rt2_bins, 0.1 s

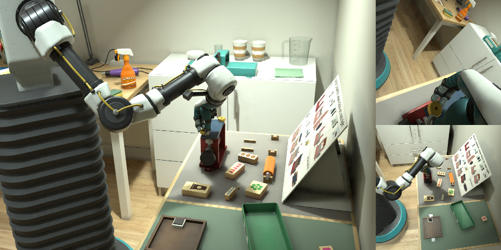R 442 -324 136, 0 0 -100, 5 100 0, 20, tips 15 29 124, 24 64 125, 6 64 125, -10 43 56, -22 42 51. Base. Camera -113 -1438 728, 37 83 -42, 90 -42 -4

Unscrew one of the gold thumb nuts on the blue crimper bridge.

0 128 127 128 127 128 93 192 128 126 128 128 130 128 128 130 128 128 128 128 128 128 128 128 128 128
